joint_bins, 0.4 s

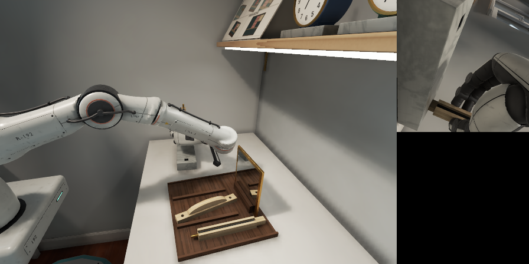R joints -8 68 53 -62 -133 23, 659 363 897, 9 97 -22, -99 10 3, 16, tips 22 45 176, 34 82 178, 10 82 177, -15 61 80, -30 56 75. Torso joints 465. Base. Camera 539 -476 1291, 20 88 -42, 97 -23 -2

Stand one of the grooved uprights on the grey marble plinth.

128 132 126 127 129 125 2 128 128 128 128 128 128 128 128 128 128 128 128 128 128 128 128 128 128 128
